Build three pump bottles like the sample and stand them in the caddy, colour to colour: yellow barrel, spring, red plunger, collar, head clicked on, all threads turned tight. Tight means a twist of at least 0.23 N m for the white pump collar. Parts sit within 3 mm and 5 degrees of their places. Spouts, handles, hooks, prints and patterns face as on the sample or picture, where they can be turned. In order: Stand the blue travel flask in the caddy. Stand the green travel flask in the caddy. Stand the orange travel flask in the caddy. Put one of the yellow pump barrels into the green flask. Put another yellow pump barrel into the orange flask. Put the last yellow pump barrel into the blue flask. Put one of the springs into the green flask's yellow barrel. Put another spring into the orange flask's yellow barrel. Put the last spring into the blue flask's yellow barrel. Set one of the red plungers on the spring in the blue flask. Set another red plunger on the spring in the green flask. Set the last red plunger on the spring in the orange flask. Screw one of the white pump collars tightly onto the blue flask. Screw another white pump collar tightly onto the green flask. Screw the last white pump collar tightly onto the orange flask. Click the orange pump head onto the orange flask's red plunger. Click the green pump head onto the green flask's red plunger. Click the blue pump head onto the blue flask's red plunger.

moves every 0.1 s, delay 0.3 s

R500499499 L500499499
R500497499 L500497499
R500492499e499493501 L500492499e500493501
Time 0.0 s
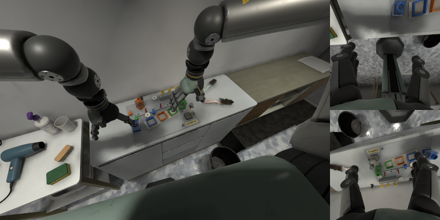C553 R525600339499600500403499476126t500425645i523574647m500574647r477574647e592505315 L451604306501600499597499523126t500576645i523426647m500426647r477426647e386511276 E487553

R500484498e499485501 L500485499e500485501
R500478498e499480501 L500478498e500480501
R500473498e499477500 L500473498e500477499
R500474499e499477500 L500474499e500478500
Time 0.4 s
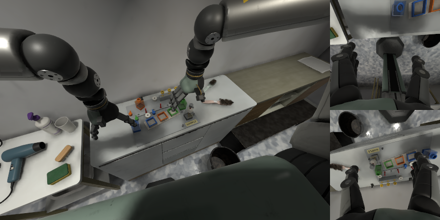C553 R525600338499600500403499476126t500425645i523574647m500574647r477574647e593506315 L451604306501600499597499523126t500576645i523426647m500426647r477426647e386512276 E487553

R500477499e499479501 L500477499e501479501
R500479499e498480501 L500479499e501480501
R500480499e498481501 L500480499e500481501
R500479499e498481501 L500480499e500481501
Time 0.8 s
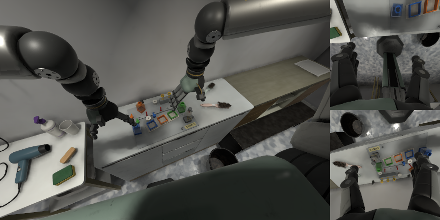C553 R525599339499600500403499476126t500425645i523574647m500574647r477574647e593505315 L451602306501600499597499523126t500576645i523426647m500426647r477426647e386510276 E486553

R500479499e499480501 L500479498e500480501
R500480498e498480501 L500479498e500480501
R500480498e498480502 L500480499e500481501
R500483499e498482503 L500483499e501482503
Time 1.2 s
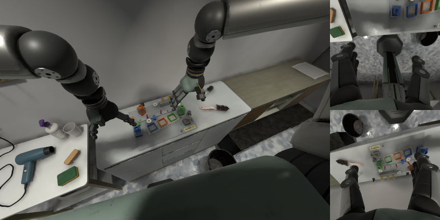C553 R525599339499600500403499476126t500425645i523574647m500574647r477574647e593505314 L451602306501600499597499523126t500576645i523426647m500426647r477426647e386510275 E487553

R500490499e498487504 L500490499e501488504
hold
hold
hold
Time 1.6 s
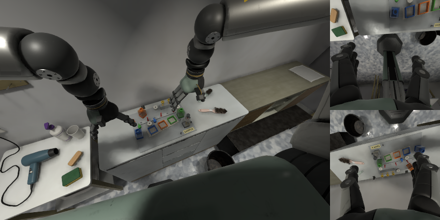C553 R525601339499600500403499476126t500425645i523574647m500574647r477574647e593506315 L451604306501600499597500523126t500576645i523426647m500426647r477426647e386512276 E487553

hold
hold
B500501503
B502503515
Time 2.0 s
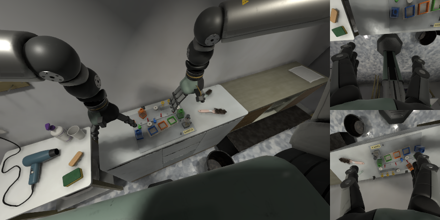C553 R525601338499600500403499476126t500425645i523574647m500574647r477574647e593505315 L451604306501600499597500523126t500576645i523426647m500426647r477426647e386511276 E487553

B504506531
B506509547
B507512558
L497500498 B508513566
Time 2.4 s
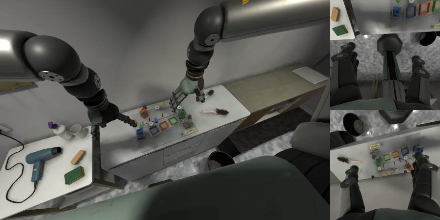C553 R525601339499600500403499476126t500425645i523574647m500574647r477574647e593506314 L450604307500600499597500523126t500576645i523426647m500426647r477426647e386511278 E486553

B508513567
B507512561
B506511552
B505508540
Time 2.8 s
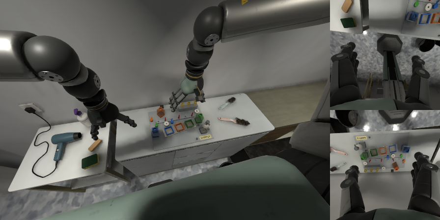C553 R525601338500600500403500476126t500425645i523574647m500574647r477574647e593505315 L451605306501600499597499523126t500576645i523426647m500426647r477426647e386511276 E487553

B503504522
hold
hold
hold
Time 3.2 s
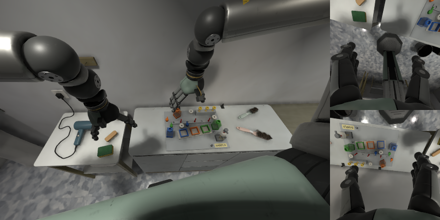C553 R525601338500600500403500476126t500425645i523574647m500574647r477574647e594505315 L451604306501600500597499523126t500576645i523426647m500426647r477426647e387511276 E487553

hold
hold
hold
E493500
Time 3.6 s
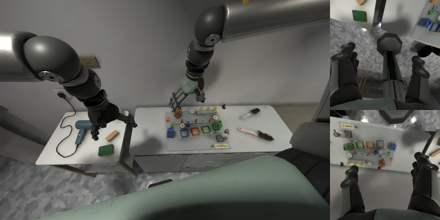C553 R525601338499600500403499476126t500425645i523574647m500574647r477574647e592505315 L451604306501600499597500523126t500576645i523426647m500426647r477426647e385511276 E486553

E471500
E441500
E417501
E412501
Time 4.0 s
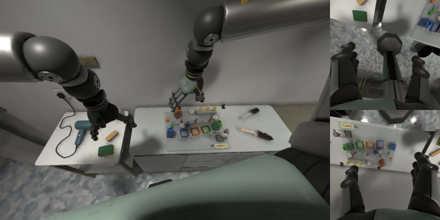C553 R521601339499600500404499473126t500425645i523574647m500574647r477574647e590505318 L448604305501600499596499527126t500576645i523426647m500426647r477426647e385511272 E485553

E429501
hold
hold
hold
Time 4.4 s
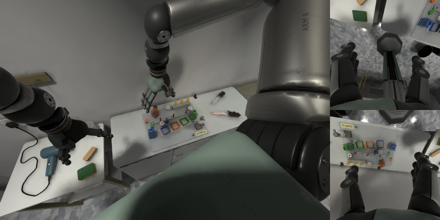C553 R481601340499600500420499440126t500425645i523574647m500574647r477574647e552505345 L426604281501600500580499560126t500576645i523426647m500426647r477426647e378511228 E463553

hold
hold
hold
hold
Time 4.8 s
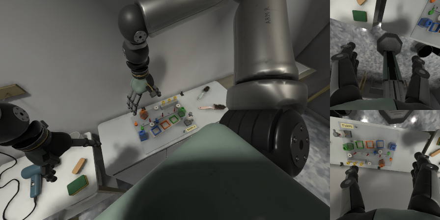C553 R477601339499600500422499437126t500425645i523574647m500574647r477574647e548505347 L424604278501600500578499563126t500576645i523426647m500426647r477426647e378511223 E461553

Ri500502499r500502499
Ri500509496r500509496
Ri500514493r500514493
Ri500523487r500523487
Ri500516490r500516490
Ri500513491r500513491
Ri500509493r500509493
hold
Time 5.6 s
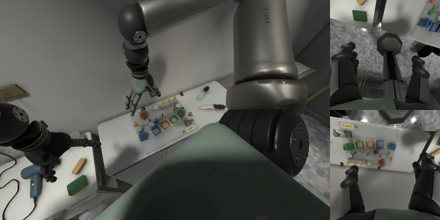C553 R477601339499600500422499437126t500425645i523591638m500574647r477591638e548505347 L424604278501600500578499563126t500576645i523426647m500426647r477426647e378511223 E461553

hold
R498500498t500503500m500497500
R495502498t500507500m500494500
R491508498t500510500m500491500
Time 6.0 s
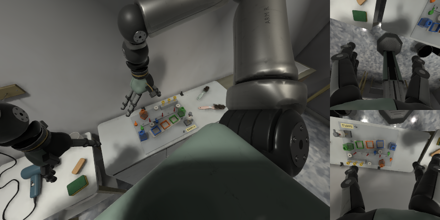C553 R477601339499600500422499437126t500424645i523602630m500574647r477602630e548505347 L424604278501600500578499563126t500576645i523426647m500426647r477426647e378511223 E461553

R487516498t500511500m500490500
R485525497t500510500m500489500
R484532496t500508500m500489500
R485536497500500500500t500506499m500489499e471517506
